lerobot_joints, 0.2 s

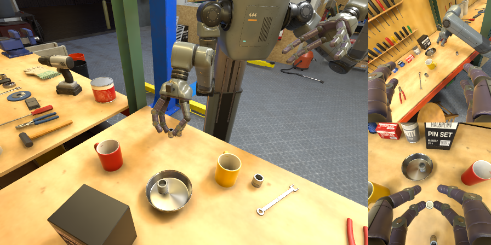R joints 5 -2 18 130 -7 -101 94, 540 -474 150, 48 -24 -84, -44 -90 0, 36, tips 22 -28 175, 22 28 176, -22 17 179, -22 -18 179. L joints 30 50 -13 131 -91 70 -130, 485 13 397, 35 -79 -51, -91 -15 -39, 151, tips 22 88 176, 22 -88 176, -22 -88 176, -22 88 176. Torso joints 910. Camera 1063 -523 578, -78 15 -60, 16 99 4
{"right_j1.pos": 5.0, "right_j2.pos": -2.1, "right_j3.pos": 18.3, "right_j4.pos": 129.5, "right_j5.pos": -7.5, "right_j6.pos": -101.0, "right_j7.pos": 93.7, "right_grip.pos": 24, "right_thumb_x.pos": 22.1, "right_thumb_y.pos": -27.6, "right_thumb_z.pos": 175.4, "right_index_x.pos": 22.1, "right_index_y.pos": 27.6, "right_index_z.pos": 175.8, "right_middle_x.pos": -22.1, "right_middle_y.pos": 17.1, "right_middle_z.pos": 178.7, "right_ring_x.pos": -22.1, "right_ring_y.pos": -17.8, "right_ring_z.pos": 179.1, "left_j1.pos": 29.5, "left_j2.pos": 49.6, "left_j3.pos": -13.1, "left_j4.pos": 130.9, "left_j5.pos": -91.4, "left_j6.pos": 70.2, "left_j7.pos": -129.5, "left_grip.pos": 100, "left_thumb_x.pos": 22.1, "left_thumb_y.pos": 87.6, "left_thumb_z.pos": 175.9, "left_index_x.pos": 22.1, "left_index_y.pos": -87.7, "left_index_z.pos": 175.8, "left_middle_x.pos": -22.1, "left_middle_y.pos": -87.7, "left_middle_z.pos": 175.8, "left_ring_x.pos": -22.1, "left_ring_y.pos": 87.7, "left_ring_z.pos": 175.8, "t1.pos": 910.5}

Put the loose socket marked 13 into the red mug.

{"right_j1.pos": 10.6, "right_j2.pos": 2.2, "right_j3.pos": 23.4, "right_j4.pos": 124.2, "right_j5.pos": -6.7, "right_j6.pos": -102.3, "right_j7.pos": 94.8, "right_grip.pos": 24, "right_thumb_x.pos": 22.1, "right_thumb_y.pos": -27.8, "right_thumb_z.pos": 175.5, "right_index_x.pos": 22.1, "right_index_y.pos": 28.0, "right_index_z.pos": 175.7, "right_middle_x.pos": -22.1, "right_middle_y.pos": 6.7, "right_middle_z.pos": 175.4, "right_ring_x.pos": -22.1, "right_ring_y.pos": -7.9, "right_ring_z.pos": 176.0, "left_j1.pos": 29.5, "left_j2.pos": 49.5, "left_j3.pos": -13.1, "left_j4.pos": 130.8, "left_j5.pos": -91.4, "left_j6.pos": 70.2, "left_j7.pos": -129.6, "left_grip.pos": 100, "left_thumb_x.pos": 22.1, "left_thumb_y.pos": 87.6, "left_thumb_z.pos": 175.9, "left_index_x.pos": 22.1, "left_index_y.pos": -87.7, "left_index_z.pos": 175.8, "left_middle_x.pos": -22.1, "left_middle_y.pos": -87.7, "left_middle_z.pos": 175.8, "left_ring_x.pos": -22.1, "left_ring_y.pos": 87.7, "left_ring_z.pos": 175.8, "t1.pos": 910.4}
